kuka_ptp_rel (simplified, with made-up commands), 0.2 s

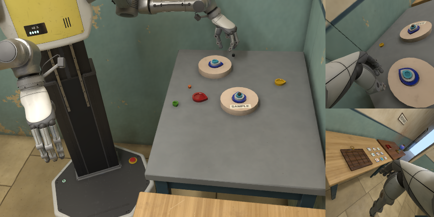R joints 74 43 -60 114 -129 94 -100, 560 -46 316, 0 0 -100, 100 0 0, 104, tips 9 -10 133, 25 112 135, 7 113 135, -11 113 131. L joints -48 15 58 111 57 -60 -14, -3 710 81, 1 -1 -100, -74 -67 0, 29, tips 15 -29 134, 25 -74 135, 7 -74 135, -11 -43 71. Torso joints 862. Base. Camera 1315 80 984, -74 17 -65, 30 95 -9

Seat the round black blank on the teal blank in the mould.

L: PTP_REL {A1 5.13, A2 -1.78, A3 2.24, A4 -1.63, A5 -13.19, A6 -1.77, A7 13.73}
L: GRIP(28.5)
